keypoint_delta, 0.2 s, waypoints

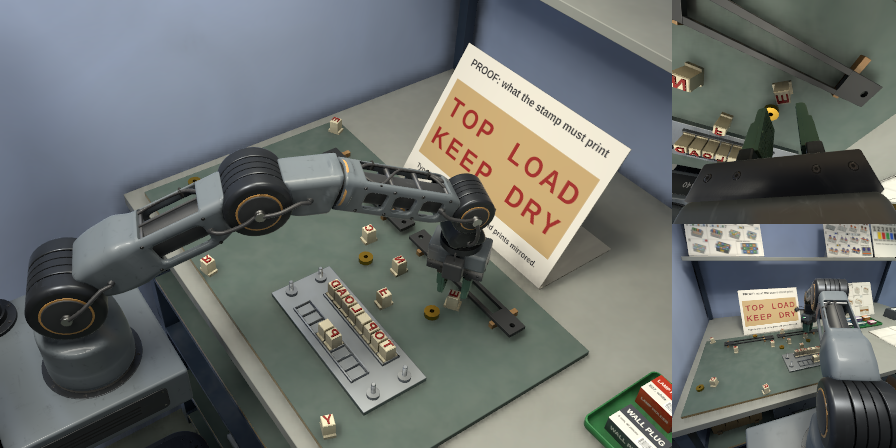R 201 988 897, 0 100 2, 92 0 -38, 30. Base. Camera 1070, 0 69 73, 100 0 0

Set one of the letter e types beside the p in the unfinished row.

R501506500500501500500501500 B500500500
